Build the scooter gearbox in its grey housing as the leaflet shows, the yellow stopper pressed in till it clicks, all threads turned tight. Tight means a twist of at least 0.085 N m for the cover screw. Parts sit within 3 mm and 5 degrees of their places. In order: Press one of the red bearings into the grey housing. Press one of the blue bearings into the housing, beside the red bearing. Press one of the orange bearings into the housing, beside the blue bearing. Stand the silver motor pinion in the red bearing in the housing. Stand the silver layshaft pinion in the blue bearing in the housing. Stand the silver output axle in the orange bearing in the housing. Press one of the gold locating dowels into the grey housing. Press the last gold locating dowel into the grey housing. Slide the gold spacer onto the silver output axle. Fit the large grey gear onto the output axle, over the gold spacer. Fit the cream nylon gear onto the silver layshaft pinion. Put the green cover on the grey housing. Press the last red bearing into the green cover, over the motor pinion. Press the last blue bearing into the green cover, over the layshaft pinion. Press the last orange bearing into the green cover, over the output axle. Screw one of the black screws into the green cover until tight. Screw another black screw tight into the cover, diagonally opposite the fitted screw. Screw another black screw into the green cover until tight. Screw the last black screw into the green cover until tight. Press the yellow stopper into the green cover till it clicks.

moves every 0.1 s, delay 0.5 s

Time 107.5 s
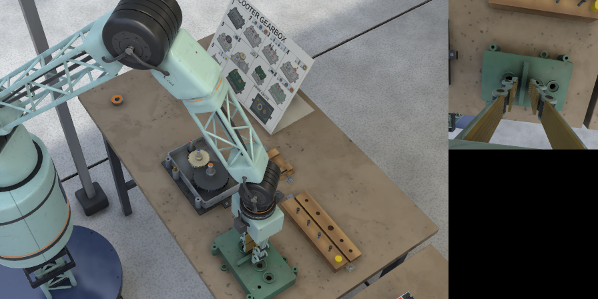C553 R519867441500600500554500416029e461681458

R500500500500500500472
hold
hold
hold
hold
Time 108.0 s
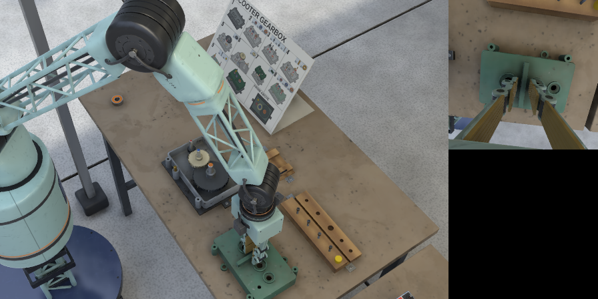C553 R519869441500600500554500416029e462682458

hold
hold
R500488500
R499474501500498500500
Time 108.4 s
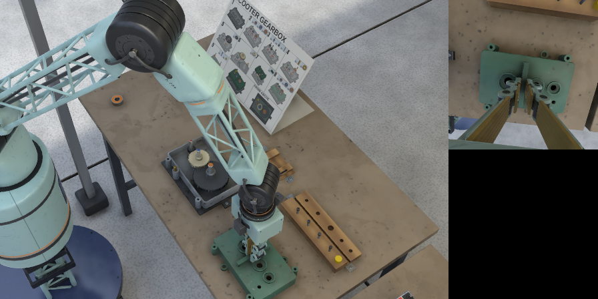C553 R519869441500600500554500416012e462682458

R497457506500492500500
R495447513500484499500
R490452521500475500500
R486464527500468500500
R486479531500465500500
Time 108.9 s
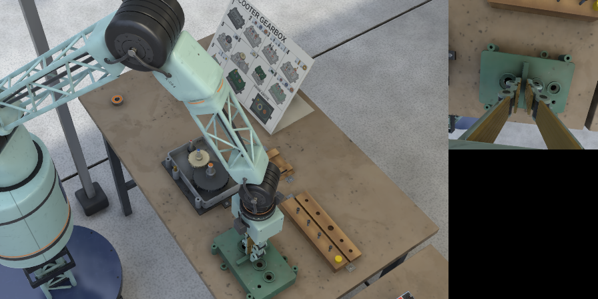C553 R519868441500600500554500416011e462682458

R485484531500464501500
R486488531500465501500
R485491530501465501500
R486490530501465501500
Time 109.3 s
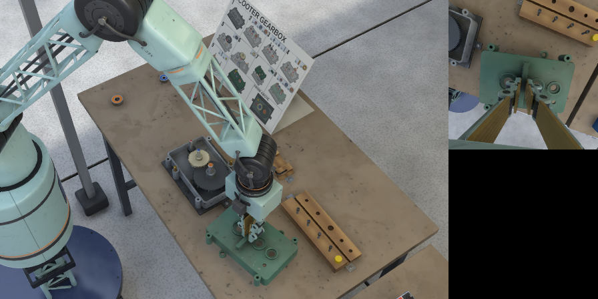C553 R516848448501600500577500436011e450669464

R485491530501465501500
R486491531500465501500
R485490530501464500500
R486490530501465501500
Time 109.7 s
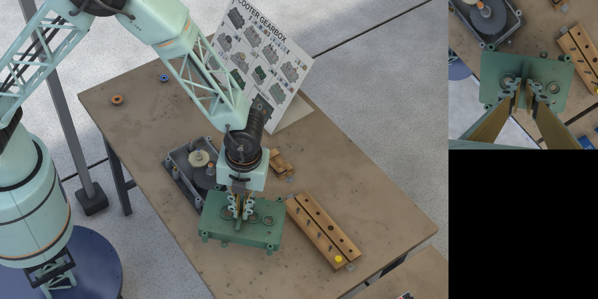C553 R510843459501600499598499478011e443662473

R485490530501465501500
R486491530501465501500
R485491530501465500500
R486490530501465500500
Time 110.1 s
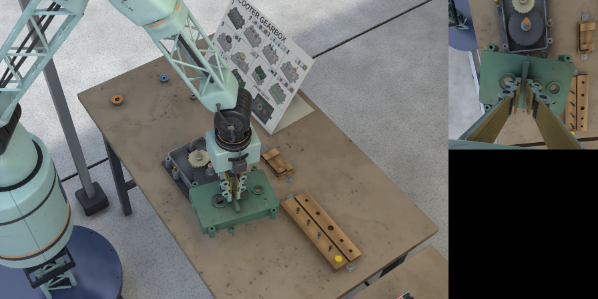C553 R504840472500600499595500533011e439658481

R485490530500465501500
R486491530501465501500
R486492530501465501500
R485492530501465501500
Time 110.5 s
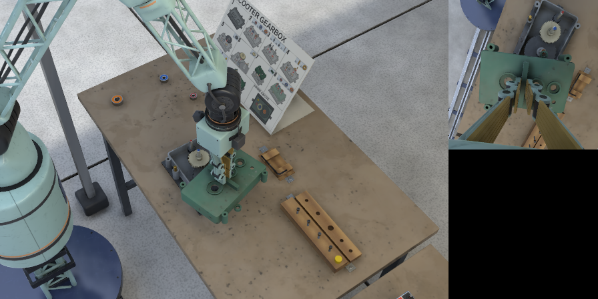C553 R497837487500600500558500581011e434654489

R485495530501465500500
R486502529501466501500
R487509526501470501500
R493512517501481501500
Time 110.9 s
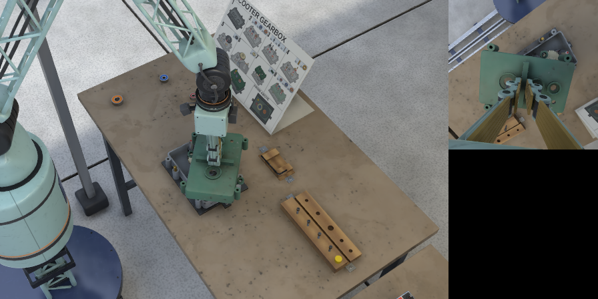C553 R492835498500600499514501599011e428650496

R496511507501492501500
R499506502
hold
hold
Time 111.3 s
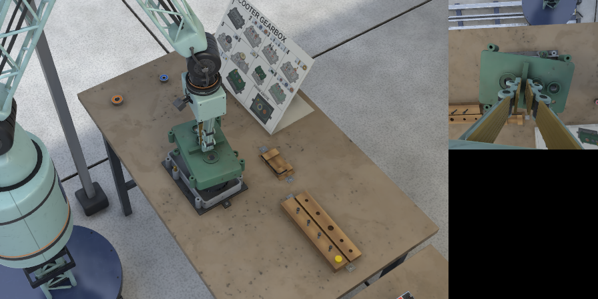C553 R484835512501600499456501590011e424648503

hold
hold
R499504500
R499511500501499500500
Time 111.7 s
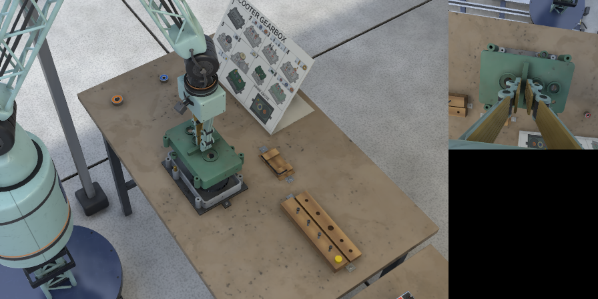C553 R483839516500600500445500583011e428651507

R500519500
R500521499
R501518500
R499512500
R499508500
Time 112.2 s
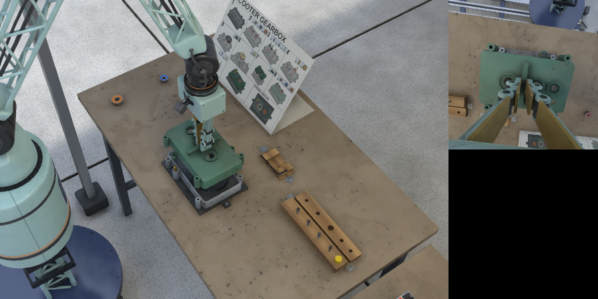C553 R483840516500600500445500584011e429651507

R499509500
R500510500
R500510500
R500510500
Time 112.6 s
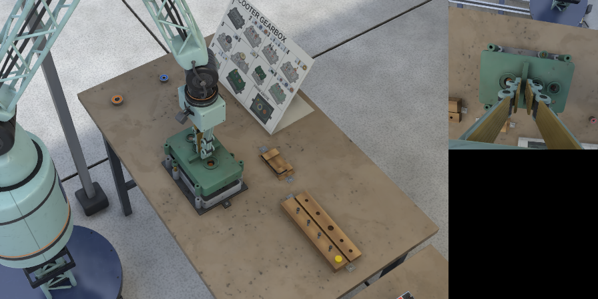C553 R483850516500600500444500583011e437657508

R500507500
R500503500
hold
hold
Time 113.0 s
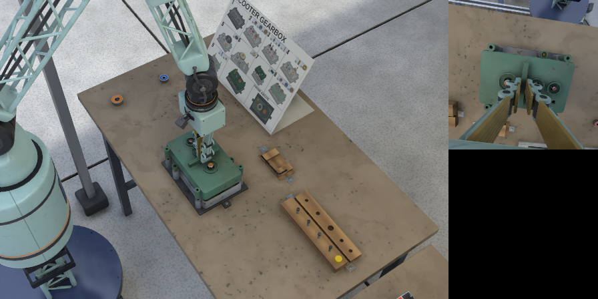C553 R483855516500600500445500583011e442660508

R500506500500500500510
hold
hold
hold
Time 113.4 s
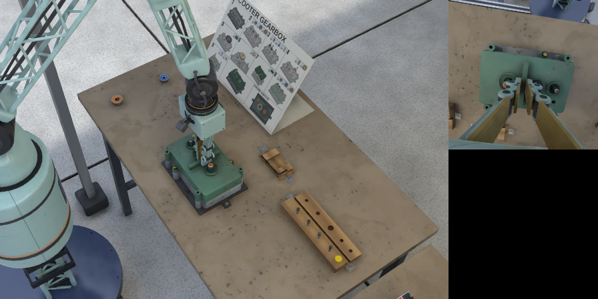C553 R483858516500600501445500583011e444662509

hold
hold
R499498500
R500487500
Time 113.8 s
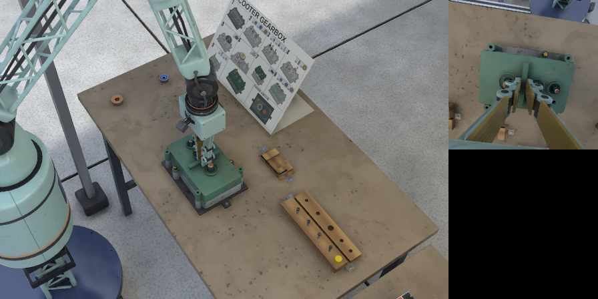C553 R483858516500600500445500583020e444662509

R500471500
R500455501
R498457508500496500524
R496472521500489501500
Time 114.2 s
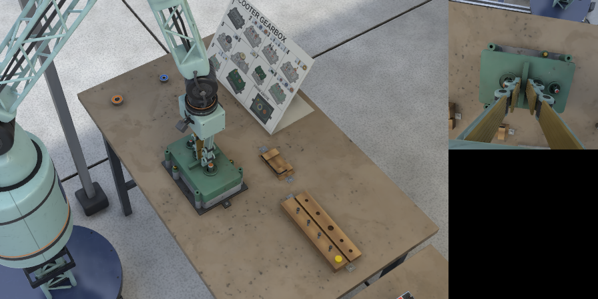C553 R483858516500600500445500583020e444662509

R497491532499483501500
R496503536499481501500
R495510536500481500500
R495515535501481500500
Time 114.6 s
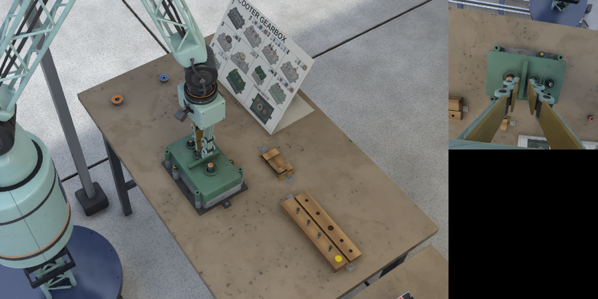C553 R483844516501600501444500583022e434655507

R494516536502481501500
R495516536502481501500
R495515536502482500500
R495515536502482500500
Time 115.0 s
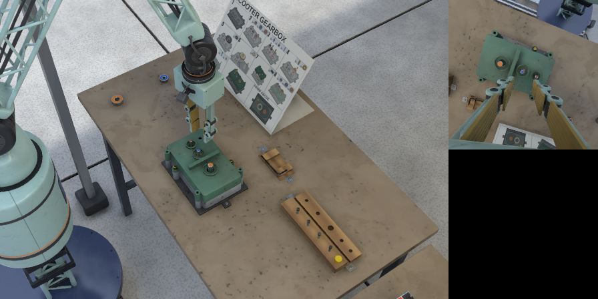C553 R481841529500600499426501567046e428651514

R495515536501481500500
R495516536501481500500
R495515536502481500500
R495515535502481500500
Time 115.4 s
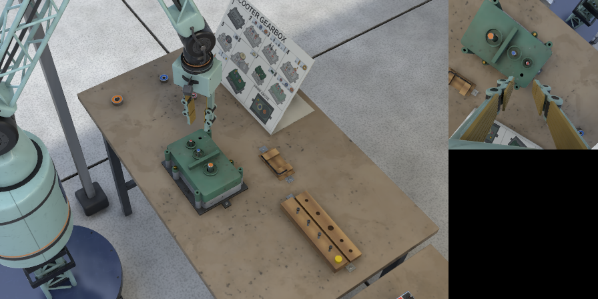C553 R479847544500600499410500544046e431656525

R495515535502481500500
R494515536502482500500
R495515535501482500500
R495515536501481500500
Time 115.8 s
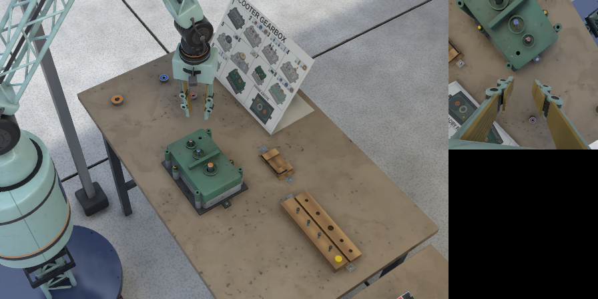C553 R477854560500600498401500517046e433661537

R495516536502481501500
R495516536502482500500
R495516535502482500500
R495516534502482500500
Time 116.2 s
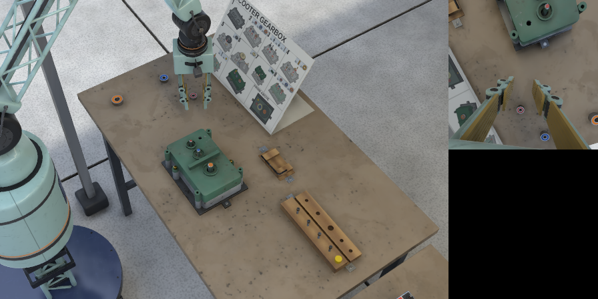C553 R475859573500600499400500492046e435666549

R497515527501486500500
R498513518501491500500
R498508509502495500500
R499503503
